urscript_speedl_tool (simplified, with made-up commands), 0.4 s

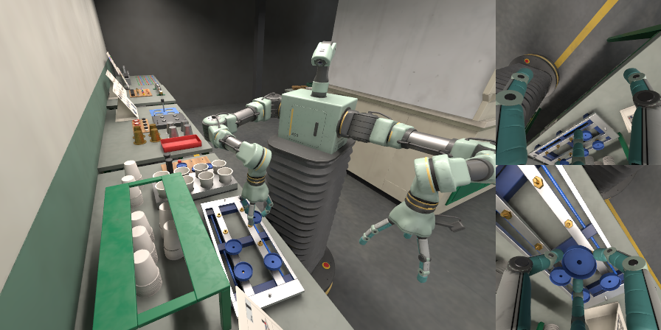R 36 566 628, 0 100 1, 71 1 -70, 52, tips 0 -34 146, 30 16 146, -30 16 146. L 410 488 419, 0 100 0, 18 0 -98, 142, tips 0 82 147, 71 -41 147, -71 -41 147. Base. Camera 708, 1 49 87, 100 -2 0

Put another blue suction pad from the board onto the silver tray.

right: speedl(in_tool([-0.016, 0.061, 0.003, 0.00, 0.00, -0.01]), a=5)
right: rq_move(188)
right: set_thumb([0.000, 0.000, 0.000])
right: set_index([0.000, 0.000, 0.000])
right: set_middle([0.000, 0.000, 0.000])
left: speedl(in_tool([0.001, 0.001, 0.000, 0.00, 0.00, 0.00]), a=5)
left: rq_move(0)
left: set_thumb([0.000, 0.000, 0.000])
left: set_index([0.000, 0.000, 0.000])
left: set_middle([0.000, 0.000, 0.000])
set_base([0.000, 0.000, 0.000])
